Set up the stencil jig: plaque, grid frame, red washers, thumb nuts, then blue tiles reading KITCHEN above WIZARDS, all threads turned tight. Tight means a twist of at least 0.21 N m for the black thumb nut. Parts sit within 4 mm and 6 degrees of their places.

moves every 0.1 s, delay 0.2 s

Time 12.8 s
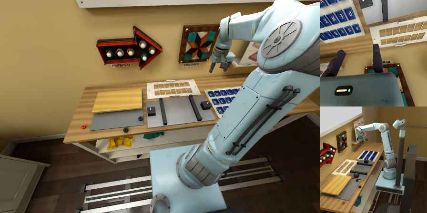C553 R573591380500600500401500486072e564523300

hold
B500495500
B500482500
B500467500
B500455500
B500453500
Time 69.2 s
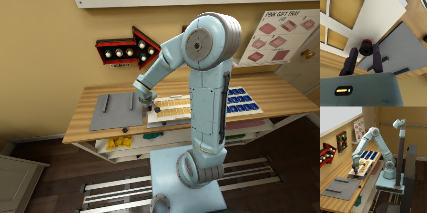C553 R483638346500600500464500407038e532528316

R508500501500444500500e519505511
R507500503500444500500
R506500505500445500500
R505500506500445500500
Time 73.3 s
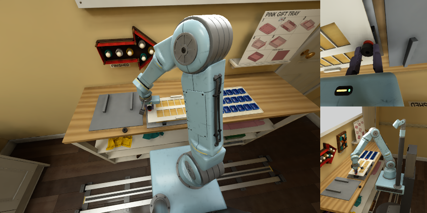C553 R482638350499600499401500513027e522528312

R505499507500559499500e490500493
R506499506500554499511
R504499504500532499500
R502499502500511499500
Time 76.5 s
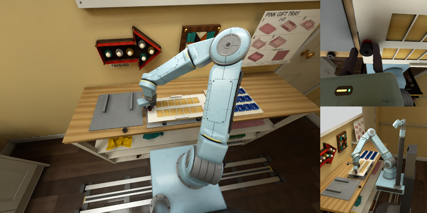C553 R488638352500600501583500556038e561550344

R497500499e501509507
R499500499
hold
hold
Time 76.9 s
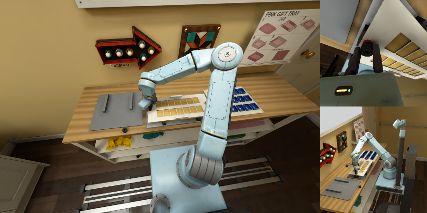C553 R487638353499600501560500580029e564558350

R500500500500500500500
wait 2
R501500497500522500500e489476482
R503500495500544499500e475453464
R503500494500554499500e464446453
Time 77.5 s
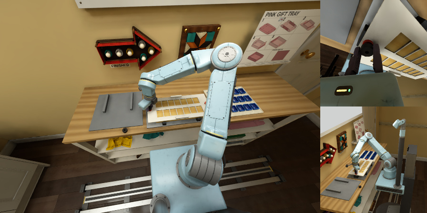C553 R487638353499600500560500580029e564558349

R502500493500555499500e458452451
R500500493501557499500e462464458
R499500494501555500500e474480472
R497500494501556500500e480487481
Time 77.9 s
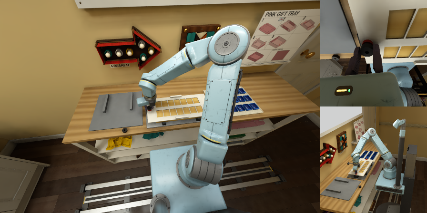C553 R489638351500600500600500509029e547535329

R496500495501556499500
R495500496501556500500
R494500497501555500500
R493500498500557500500
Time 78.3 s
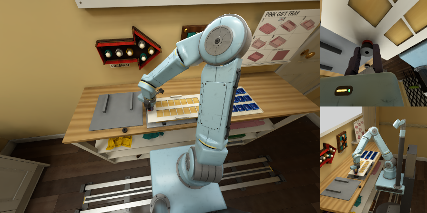C553 R488638348500600500580500440029e541531323

R492499500501558500500
R492499501501559499500
R493499503501558500500
R493499505501559500500
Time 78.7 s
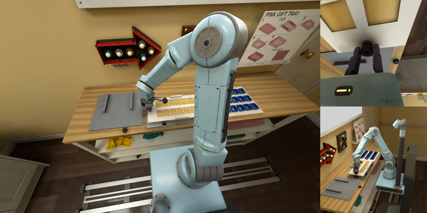C553 R486638346500600500509500400029e534528317

R494499506501558500500
R495499507501558500500
R497499508501559500500
R499499509501559499500
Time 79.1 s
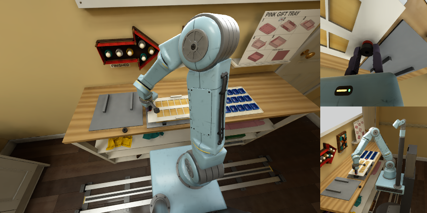C553 R482639348500600499423499437029e526528313

R500499509500558499500
R502499508500558499500
R503499508500558499500
R505499507500559499500
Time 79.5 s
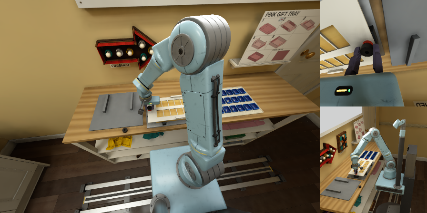C553 R482639350499600499402499518029e520528311

R506499506500558499500e493500495
R506499504500547499510
R504499502500525499509
hold
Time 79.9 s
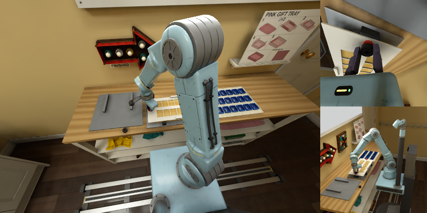C553 R483639353499600500442500582029e517528309

hold
R499500499500488500500
R495500499500466500500
R493501497500449500500
